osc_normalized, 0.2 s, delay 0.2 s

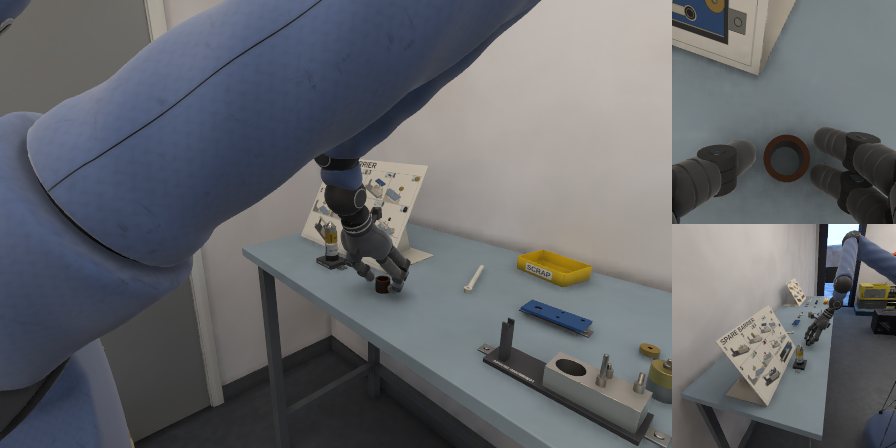R 711 -76 33, 52 12 -85, 23 -97 0, 43, tips 0 -33 176, 15 32 178, -15 32 178. Base. Camera 141 -574 389, 63 72 -28, 74 -67 -3

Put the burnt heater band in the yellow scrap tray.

[0.001, -0.002, -0.001, 0.000, 0.000, 0.000, 0.51, 0.000, 0.000, 0.000, 0.000, 0.000, 0.000, 0.000, 0.000, 0.000, 0.000, 0.000, 0.000]
